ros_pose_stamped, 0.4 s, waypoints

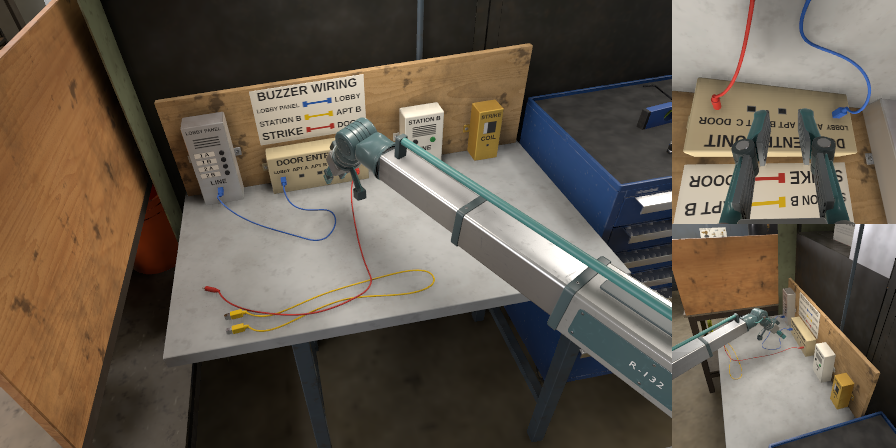R 913 437 114, 60 19 -78, -30 95 0, 26. Base. Camera -100 530 824, 76 -6 -65, -16 -98 -9
pose: {position: {x: 0.9134, y: 0.4371, z: 0.1138}, orientation: {x: -0.141, y: 0.933, z: 0.051, w: 0.328}}
gripper: {position: 0.0259}
base: {forward: 0.0000, left: 0.0000, turn_left: 0.000}

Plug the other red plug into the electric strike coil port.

pose: {position: {x: 0.8001, y: 0.5571, z: 0.1157}, orientation: {x: -0.274, y: 0.901, z: 0.104, w: 0.321}}
base: {forward: 0.0001, left: 0.0000, turn_left: 0.000}
